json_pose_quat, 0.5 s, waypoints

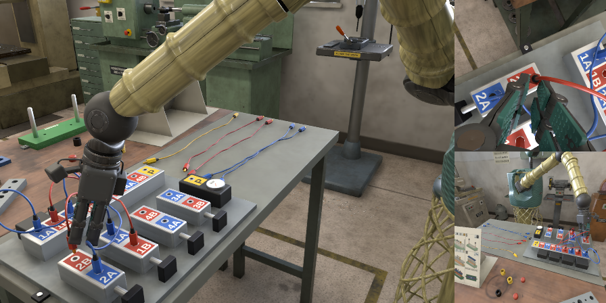R 867 -459 111, 30 -14 -94, -40 -92 1, 14. Camera 1036 171 548, -57 -71 -42, -77 63 -1
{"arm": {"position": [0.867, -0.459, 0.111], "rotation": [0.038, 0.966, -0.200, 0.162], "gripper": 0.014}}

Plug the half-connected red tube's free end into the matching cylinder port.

{"arm": {"position": [0.869, -0.458, 0.101], "gripper": 0.000}}
